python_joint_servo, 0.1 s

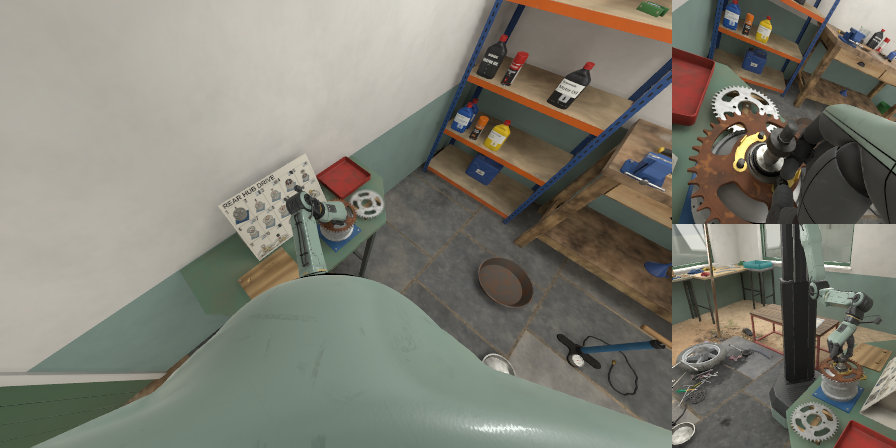R joints -10 15 86 -37 -90 85, 636 -20 144, 14 3 -99, 25 -97 1, 1, tips 22 41 129, 25 68 130, 8 54 78, -13 51 70. Torso joints 807. Base. Head -3 58. Camera 99 -3 973, 53 -3 -85, -5 -100 0
arm.servo_j([-0.181, 0.261, 1.504, -0.639, -1.573, 1.483])
arm.gripper.move(0.001)
arm.move_thumb(0.022, 0.041, 0.129)
arm.move_index(0.025, 0.068, 0.130)
arm.move_middle(0.008, 0.054, 0.078)
arm.move_ring(-0.013, 0.051, 0.070)
torso.move(0.807)
base.move(0.000, 0.000, 0.000)
head.move(-0.055, 1.013)

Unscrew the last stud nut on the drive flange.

arm.servo_j([-0.181, 0.262, 1.501, -0.639, -1.570, 1.486])
arm.gripper.move(0.000)
arm.move_thumb(0.023, 0.046, 0.127)
arm.move_index(0.025, 0.064, 0.129)
arm.move_ring(-0.013, 0.051, 0.069)
